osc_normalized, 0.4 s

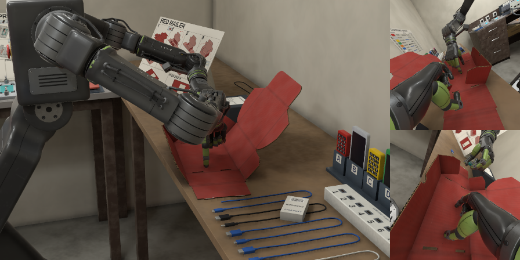R 426 -13 817, 0 1 -100, 33 94 1, 49, tips 15 2 124, 15 88 126, 6 44 73, -10 40 64, -21 39 58. L 453 171 866, -21 -43 -88, -6 90 -43, 22, tips 16 -21 106, 17 -73 106, 6 -44 74, -10 -40 65, -21 -39 59. Base. Camera -49 -1480 1471, 27 90 -35, 96 -29 -1

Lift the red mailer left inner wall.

[0.000, 0.002, 0.000, 0.000, 0.000, 0.000, -0.12, 0.000, 0.000, 0.000, 0.000, 0.000, 0.000, 0.000, 0.000, 0.000, 0.000, 0.000, 0.000, 0.000, 0.000, 0.000, -0.023, 0.427, -0.276, 0.319, -0.246, -0.120, 0.48, -0.001, 0.015, 0.002, -0.002, -0.016, 0.004, 0.000, 0.000, 0.008, 0.000, 0.000, 0.000, 0.000, 0.000, 0.000, 0.000, 0.000, 0.000]
